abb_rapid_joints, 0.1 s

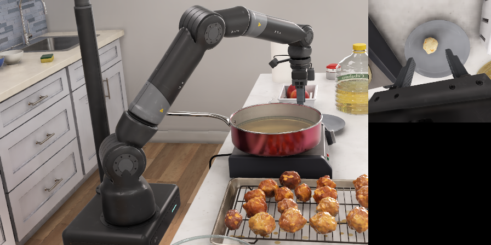R joints -30 34 24 78 -14 71 55, 509 457 99, 1 0 -100, 0 100 0, 66. Camera 641 -1303 670, -28 90 -33, 96 26 -9
MoveAbsJ [-29.8,33.8,23.7,77.9,-14.1,70.7,54.6], vmax, fine, tool0;
g_MoveTo 66.3;

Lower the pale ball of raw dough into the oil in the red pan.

MoveAbsJ [-28.8,34.8,25.1,79.4,-15.5,68.7,55.6], vmax, fine, tool0;
